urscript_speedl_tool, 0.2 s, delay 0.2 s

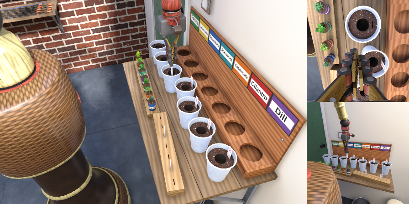R 42 512 756, 0 100 0, 97 0 22, 0. Base. Camera 722, -4 70 71, 100 6 0

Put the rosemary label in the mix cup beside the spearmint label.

speedl(in_tool([0.090, 0.059, 0.016, 0.02, 0.02, -0.06]), a=5)
rq_move(255)
set_base([0.000, 0.000, 0.00])
